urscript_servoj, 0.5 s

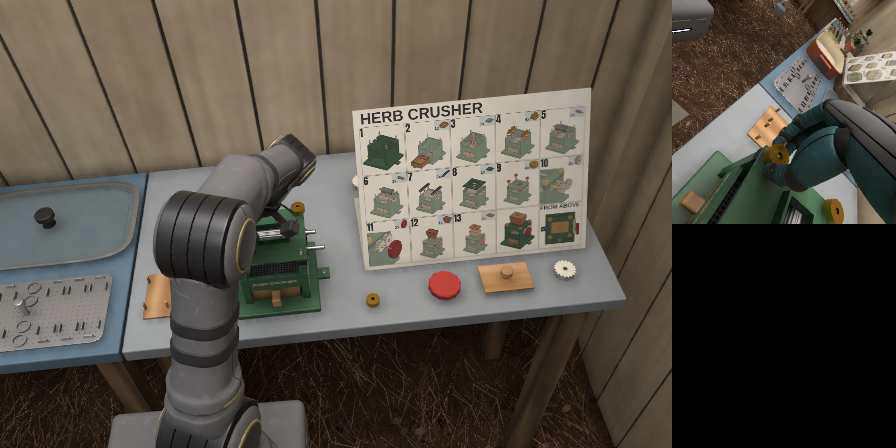R joints 24 16 8 109 34 72 -124, 406 -6 140, 0 0 -100, -3 100 0, 17, tips 12 25 104, 17 55 105, 3 54 105. Torso joints 532. Base. Camera -266 -168 956, 66 0 -75, -6 -100 -5
servoj([0.4220, 0.2748, 0.1406, 1.8985, 0.6008, 1.2556, -2.1591])
rq_move(201)
set_thumb([0.012, 0.025, 0.104])
set_index([0.017, 0.055, 0.105])
set_middle([0.003, 0.054, 0.105])
set_torso([0.532])
set_base([0.000, 0.000, 0.0000])

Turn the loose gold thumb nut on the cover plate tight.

servoj([0.4004, -0.1648, 0.1976, 2.4102, 0.8351, 0.4437, -1.1991])
rq_move(251)
set_thumb([0.015, 0.045, 0.098])
set_index([0.017, 0.041, 0.101])
set_middle([0.003, 0.048, 0.103])
